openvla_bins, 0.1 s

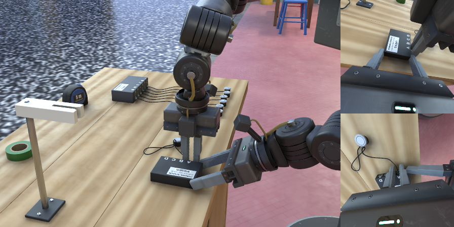R 46 100 845, 1 91 42, 95 12 -28, 13. L 65 123 796, -83 33 45, 30 -40 86, 69. Camera 467, -1 -91 -42

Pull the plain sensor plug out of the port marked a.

128 128 128 128 128 128 0 128 128 128 128 128 128 138
